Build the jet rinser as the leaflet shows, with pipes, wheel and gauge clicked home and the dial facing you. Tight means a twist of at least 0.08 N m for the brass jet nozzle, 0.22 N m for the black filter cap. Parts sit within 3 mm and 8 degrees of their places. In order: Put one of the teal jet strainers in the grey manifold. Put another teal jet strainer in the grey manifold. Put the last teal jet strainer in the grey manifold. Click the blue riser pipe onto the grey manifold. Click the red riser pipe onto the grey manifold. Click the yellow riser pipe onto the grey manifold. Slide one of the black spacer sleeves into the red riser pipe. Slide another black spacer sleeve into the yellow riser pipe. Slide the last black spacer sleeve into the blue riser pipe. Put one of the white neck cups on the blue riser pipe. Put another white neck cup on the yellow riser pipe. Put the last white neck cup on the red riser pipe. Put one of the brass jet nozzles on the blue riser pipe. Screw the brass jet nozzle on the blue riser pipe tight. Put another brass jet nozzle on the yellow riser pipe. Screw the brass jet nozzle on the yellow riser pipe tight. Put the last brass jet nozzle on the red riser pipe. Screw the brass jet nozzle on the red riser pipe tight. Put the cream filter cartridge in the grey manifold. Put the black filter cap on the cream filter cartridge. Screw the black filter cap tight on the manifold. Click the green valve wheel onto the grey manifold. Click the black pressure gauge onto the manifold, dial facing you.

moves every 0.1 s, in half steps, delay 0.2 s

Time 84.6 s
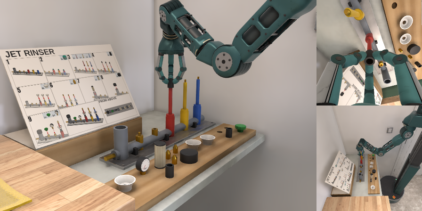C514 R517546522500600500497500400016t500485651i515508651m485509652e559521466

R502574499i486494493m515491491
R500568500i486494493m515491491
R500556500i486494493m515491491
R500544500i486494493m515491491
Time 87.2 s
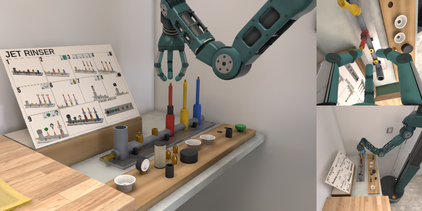C514 R517539512500600500509500400034t500474653i522513653m478513652e558523462

R497516393499462498500
R495524395497462500500
R496528396498464501500
R496532396498464501500
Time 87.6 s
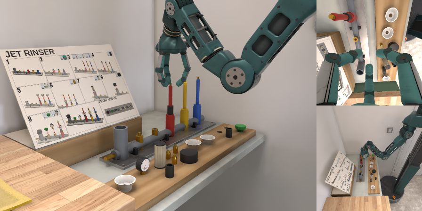C514 R516541492501600501532501405034t500474653i522513653m478513652e561529453

R498536398499466498500
R496540399499466498500
R496542402500466500500
R496548404498466501500
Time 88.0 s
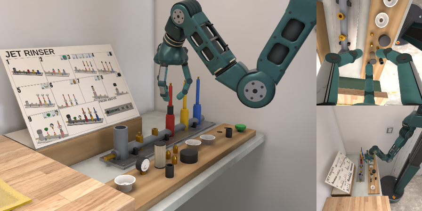C514 R515549469501600501557500418034t500474653i522513653m478513652e571536439

R497554406498468501500
R497560409497468500500
R497566416497470500500
R498576429498476501500
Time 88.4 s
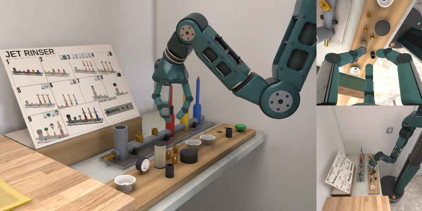C514 R515558451500600501573500431034t500474653i522513653m478513652e579539432

R498584442498480501500
R499574462498486501500
R499558480
R499532493
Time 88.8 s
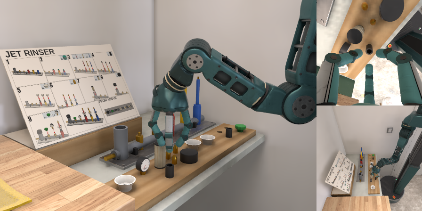C514 R514573437501600500583500445034t500475653i522513653m478513652e589541429

R500512500500500500500
hold
hold
hold
hold
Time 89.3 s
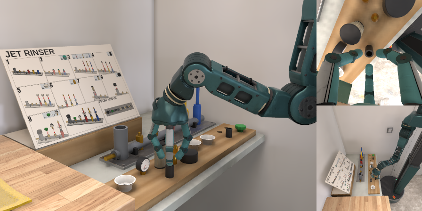C514 R514579436501600500584500446034t500475653i522513653m478513652e592541429

R498518501
R498536501
R500538500
R500526500
R500514500
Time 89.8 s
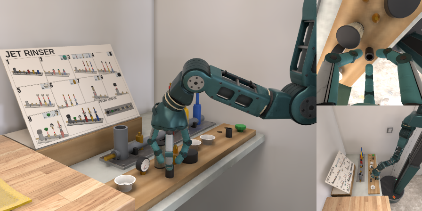C514 R514585436501600500584499446034t500475653i522513653m478513652e593541429

R500506500
hold
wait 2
Rt500504500i497499500m502499500
Rt500506500i496497500m504498500
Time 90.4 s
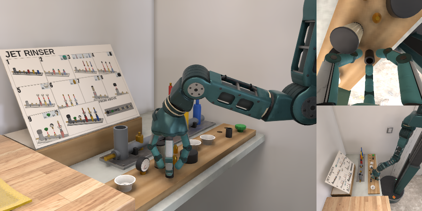C514 R514586436501600500584500446034t500475653i522513653m478513652e593542429

Rt500506500
Rt500505500i495497500m504498500
Rm504498500
Rt500502499i498499499m502499499
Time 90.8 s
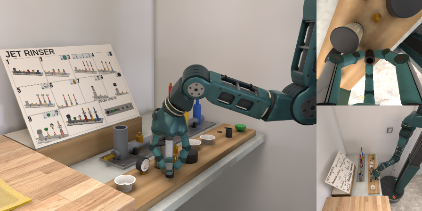C514 R514586436501600500584500446023t500481653i518510653m482511652e593542429

Rt500507497i492496496m507496497
R500492500t500511495i487492493m513493494
R500482500t500513494i484491491m515491492
R500468500
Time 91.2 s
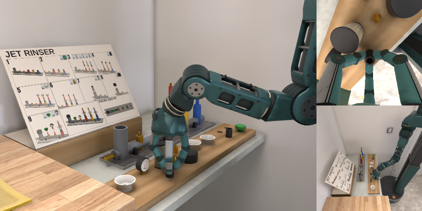C514 R514586436501600500584500446017t500484652i515509652m484509652e593542429

R500462500
R500472500
R500488500t500511495
hold
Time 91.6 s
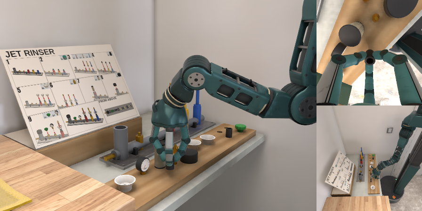C514 R514580436500600500584500446016t500485652i515509652m485509651e592541429

hold
R500478506
R502452514500504500500t500510495i486492492m513493493
R505430535500510500500
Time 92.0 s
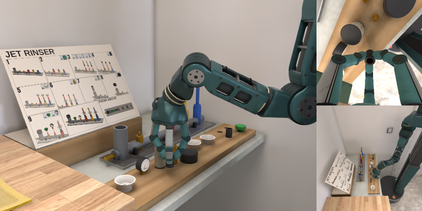C514 R514578437501600500584500446016t500485652i515509652m485509651e591541429

R509424555500514500500
R514426572500518500500
R514432582500520500500
R515442589502522499500
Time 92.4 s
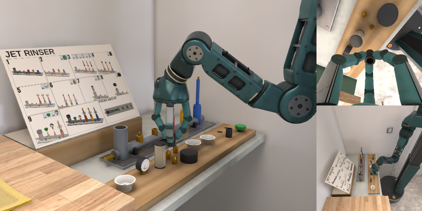C514 R516563446500600500579500438016t500485652i515509652m485509651e585541430

R515448592502524499500
R517452595502526499500
R517456598502526499500
R517460598502524499500
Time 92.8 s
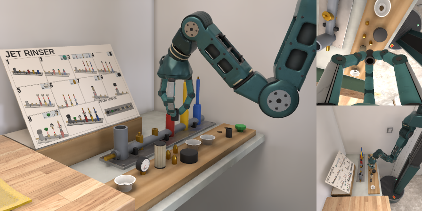C514 R519552465500600500568500426016t500485652i515509652m485509651e578538436

R517462598500524500500
R517464601500526500500
R517468601502526499500
R517470601502526499500m514493493
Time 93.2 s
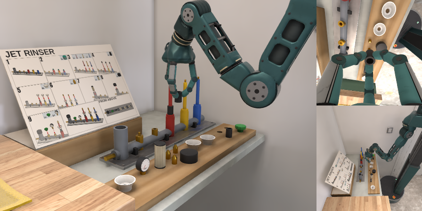C514 R522545483500600499555500417016t500485652i515509652m485509651e572536444

R518470602502526499500m514493493
R518474602500526500500m514493493
R518476602501528502500m514494493
R518478602503528500500m514494493
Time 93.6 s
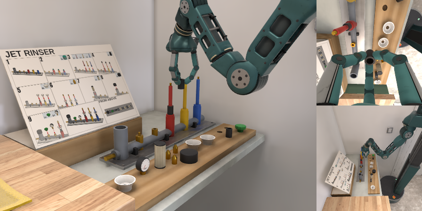C514 R526539506501600499537499407016t500485652i515509652m485509651e566528460

R518480602502526499500m514494493
R516484604502526499500m514494493
R517490601501526502500m514494493
R515500584501522502500m514494493
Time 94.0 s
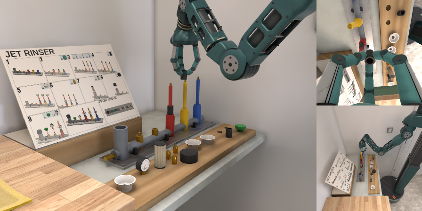C514 R529535527501600499518499402016t500485652i515509652m485509651e564520472

R513510562503516500500m514494493
R506514532i486493493m514494493
R501514510i486493493m514494493
R499510498500500500500i486493493m514494493
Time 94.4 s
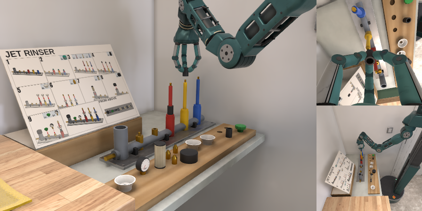C514 R532536541500600500506500400016t500485652i515509652m485509651e564515479

Ri486493493m514494493
Ri486493493m514494493
Ri486493493m514494493
Rm514495493
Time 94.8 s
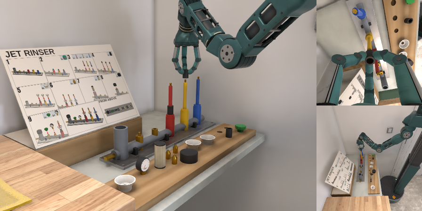C514 R532537541501600499506499400016t500485652i515509652m485509651e565516479

R500504500m514495493
R498508501m514495493
R498512501m514495493
R500514500m514495493
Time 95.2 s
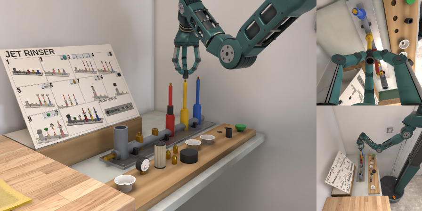C514 R532538541500600500506500400016t500485652i515509652m485509651e565516479

R500518500m514495493
R500520500m514495493
R500530500m514495493
R500544500m514495493
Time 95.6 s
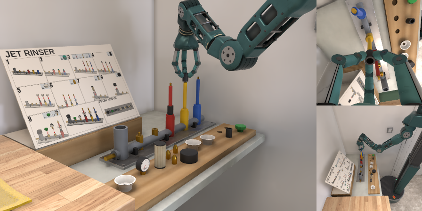C514 R532541541501600499506499400016t500485652i515509652m485509651e565517478

R500562500m514495493
R500572500m514495493
R502576499i486493492m514495493
R500570500i486493492m514495493
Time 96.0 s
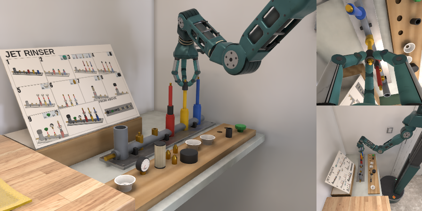C514 R532553541501600499506499400016t500485652i515509652m485509651e568521475

R500558500i485493492m514495493
R500542500i485493492m515495492
R500528500i485493492m515495492
R500518500t500511495i485493492m515495492
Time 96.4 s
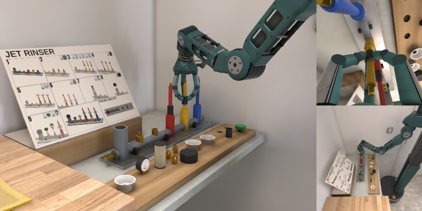C514 R532565541501600499507499400016t500485652i515509652m485509651e570524472

Ri484492492m515495493
Ri484492492m515495493
Ri484492492m515495493
Ri485493492m515495493
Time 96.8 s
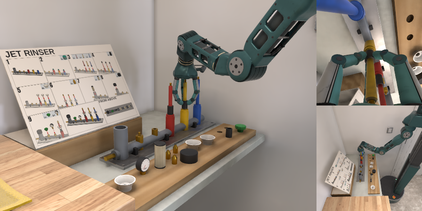C514 R532567541501600500506499400016t500485652i515509652m485508651e570524471

Rt500508497i489495495m511497495
Rt500503499i496498499m504499499
Rt500499500i501500500m499500500
R500500500500498500500
R500496500t500498499i501501499m499501499
